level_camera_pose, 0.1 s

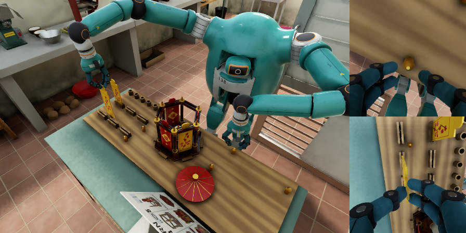R -338 497 716, 4 100 6, 65 -7 75, 0, tips 0 -8 145, 12 8 146, -12 7 146. L 253 697 528, 7 100 -1, -95 7 29, 29, tips 0 24 145, 12 -22 146, -12 -22 147. Base. Camera 776, -2 70 71, 100 2 0
R416624429504600506565493575000t500500500i500500500m500500500 L563674382507600499405507529029t500500500i500500500m500500500 B500500500

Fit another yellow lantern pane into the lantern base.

R424615428504600506565493575000t500514493i500489495m500487494 Lt500499500
